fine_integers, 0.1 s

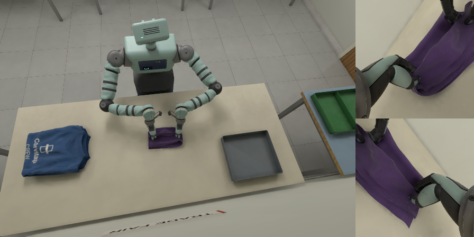R 558 -50 14, 2 0 -100, 100 2 2, 3, tips 14 36 101, 18 51 104, 3 53 104. L 570 115 14, 1 0 -100, -98 18 -1, 1, tips 14 -37 100, 18 -50 104, 3 -52 103. Base. Camera 955 -18 1202, -39 12 -92, 15 99 6
55786,-4963,1406,21840,22388,183,265,1431,3643,10098,1789,5079,10378,326,5257,10385,56984,11550,1373,-20107,24003,-156,97,1395,-3745,10037,1786,-5047,10352,331,-5157,10330,0,0,0

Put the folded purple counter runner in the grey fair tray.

55972,-4944,1246,21851,22396,176,37,1526,4690,9680,1722,4148,10060,328,4796,10262,57167,11565,1285,-20114,24001,-160,0,1492,-4641,9685,1670,-4145,10100,333,-4825,10259,3,15,1
